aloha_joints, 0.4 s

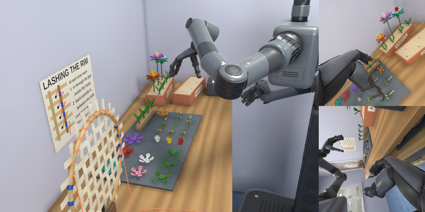R joints -43 16 -10 111 -75 82 -160, 217 -57 941, -34 83 44, 64 55 -53, 50, tips 17 13 124, 27 79 125, 6 80 125, -16 80 121. L joints 33 75 -13 128 -116 88 -131, 467 190 1088, 0 0 -100, -100 0 0, 96, tips 17 13 122, 29 -106 123, 6 -107 125, -18 -107 121. Torso joints 682. Base. Camera -26 1328 1491, 45 -79 -41, -88 -47 -5
[0.569, 1.307, -0.223, 2.242, -2.023, 1.532, -2.280, 1.00, 0.017, 0.013, 0.122, 0.029, -0.106, 0.123, 0.006, -0.107, 0.125, -0.018, -0.107, 0.121, -0.756, 0.271, -0.179, 1.938, -1.311, 1.437, -2.795, 0.52, 0.017, 0.013, 0.124, 0.027, 0.079, 0.125, 0.006, 0.080, 0.125, -0.016, 0.080, 0.121, 0.682, 0.000, 0.000, 0.000]

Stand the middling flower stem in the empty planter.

[0.569, 1.307, -0.223, 2.241, -2.023, 1.531, -2.280, 0.90, 0.017, 0.013, 0.122, 0.029, -0.106, 0.123, 0.006, -0.065, 0.110, -0.014, -0.067, 0.114, -0.755, 0.271, -0.178, 1.937, -1.311, 1.438, -2.795, 0.52, 0.017, 0.013, 0.124, 0.027, 0.079, 0.125, 0.006, 0.081, 0.125, -0.016, 0.080, 0.121, 0.682, 0.000, 0.000, 0.000]
